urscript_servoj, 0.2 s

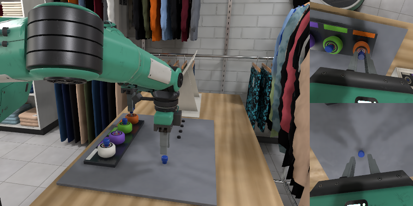R joints 101 33 -114 97 -83 71 -101, 603 -154 64, 0 1 -100, 30 95 1, 34. L joints 97 40 -104 115 -89 79 -122, 507 143 91, 0 0 -100, 30 95 0, 19. Torso joints 551. Base. Camera 503 -834 421, 10 95 -30, 100 -10 1
servoj([1.7641, 0.5789, -1.9849, 1.6979, -1.4457, 1.2399, -1.7700]) # right
rq_move(177) # right
servoj([1.6990, 0.6905, -1.8082, 2.0131, -1.5528, 1.3865, -2.1346]) # left
rq_move(212) # left
set_torso([0.551])
set_base([0.000, 0.000, 0.0000])

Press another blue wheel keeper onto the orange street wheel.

servoj([1.6810, 0.6880, -1.8166, 2.0087, -1.5747, 1.3736, -2.1331]) # left
rq_move(255) # left
set_base([0.000, 0.000, -0.0003])
